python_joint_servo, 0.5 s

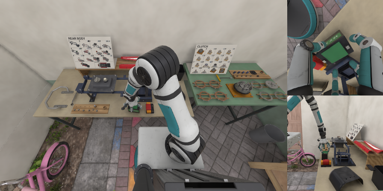R joints -41 33 123 -20 20 68, 420 280 116, 15 -2 -99, 98 -13 15, 88, tips 0 -51 147, 68 -22 147, 31 43 147, -31 43 147, -67 -22 147. Torso joints 713. Base. Head 0 57. Camera 12 189 906, 54 0 -84, 0 -100 0
arm.servo_j([-0.724, 0.571, 2.140, -0.353, 0.349, 1.184])
arm.gripper.move(0.088)
arm.move_thumb(0.000, -0.051, 0.147)
arm.move_index(0.068, -0.022, 0.147)
arm.move_middle(0.031, 0.043, 0.147)
arm.move_ring(-0.031, 0.043, 0.147)
arm.move_little(-0.067, -0.022, 0.147)
torso.move(0.713)
base.move(0.000, 0.000, 0.000)
head.move(0.001, 0.996)

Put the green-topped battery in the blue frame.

arm.servo_j([-0.710, 0.659, 2.103, -0.403, 0.300, 1.216])
arm.move_ring(-0.031, 0.042, 0.147)
